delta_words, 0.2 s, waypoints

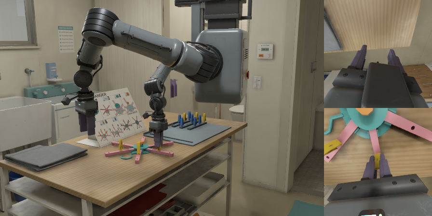R -23 489 1534, 0 100 0, 53 0 85, 14. L -302 335 1242, 1 100 0, 62 0 -78, 59. Base. Camera 542, 0 20 98, 100 1 0

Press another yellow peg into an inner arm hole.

R right 0 open 16 L right 0 B500500500
